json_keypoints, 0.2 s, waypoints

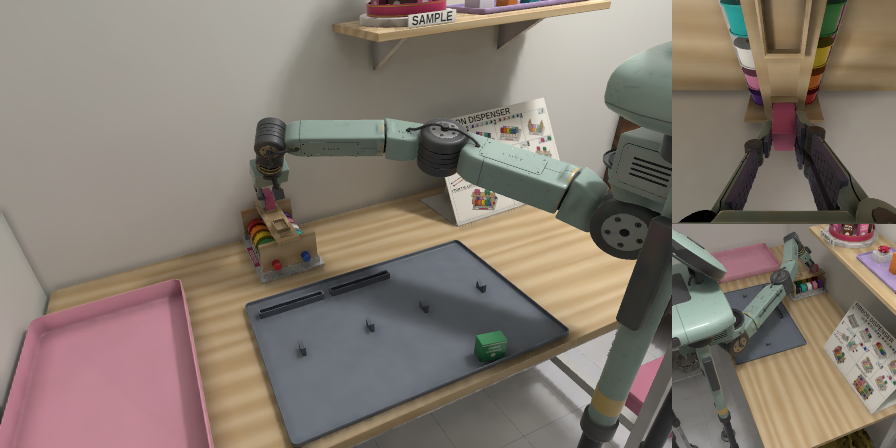R 882 457 152, 57 -3 -82, 6 100 0, 24. Base. Camera -145 722 668, 79 -35 -51, -44 -89 -7
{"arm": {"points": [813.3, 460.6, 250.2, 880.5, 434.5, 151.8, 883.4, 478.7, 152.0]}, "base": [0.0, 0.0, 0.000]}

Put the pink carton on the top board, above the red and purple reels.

{"arm": {"points": [813.6, 460.9, 247.5, 880.4, 428.4, 149.0, 883.5, 484.8, 148.8]}, "base": [0.2, -0.6, 0.000]}
